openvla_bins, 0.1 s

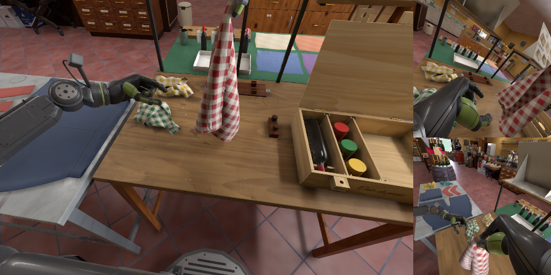R 55 -246 342, -42 77 49, -54 -64 55, 0, tips 13 44 125, 16 52 126, 7 45 63, -10 43 56, -22 42 51. L -137 -124 529, 93 33 18, -15 76 -64, 25, tips 15 -19 125, 15 -75 125, 6 -43 74, -10 -40 66, -21 -40 59. Base. Head 8 50. Camera 529, 0 -64 -77

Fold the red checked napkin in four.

129 128 128 128 122 121 0 128 128 128 128 128 128 128 128 128 128 128 128 128 128 128 128 128 128 128 128 128 67 128 128 128 128 128 128 128 128 128 128 128 128 128 128 128 128 128 128 128 128
